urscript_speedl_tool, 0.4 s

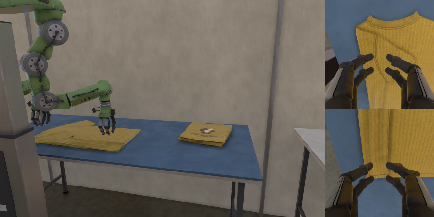R -326 450 1268, 0 100 0, 26 0 96, 27, tips 18 -22 147, 18 21 146, -18 22 147, -18 -22 146. L -784 437 1420, 0 100 0, 33 0 94, 27, tips 19 21 146, 18 -22 146, -18 -22 146, -18 22 146. Base. Camera 548, -1 24 97, 100 2 0

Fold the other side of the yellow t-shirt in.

speedl(in_tool([-0.001, 0.000, 0.001, 0.00, 0.00, 0.00]), a=5) # right
rq_move(200) # right
set_thumb([0.000, 0.000, 0.000]) # right
set_index([0.000, 0.000, 0.000]) # right
set_middle([0.000, 0.000, 0.000]) # right
set_ring([0.000, 0.000, 0.000]) # right
speedl(in_tool([-0.001, 0.000, 0.000, 0.00, 0.00, 0.00]), a=5) # left
rq_move(200) # left
set_thumb([0.000, 0.000, 0.000]) # left
set_index([0.000, 0.000, 0.000]) # left
set_middle([0.000, 0.000, 0.000]) # left
set_ring([0.000, 0.000, 0.000]) # left
set_base([0.087, -0.153, 0.000])
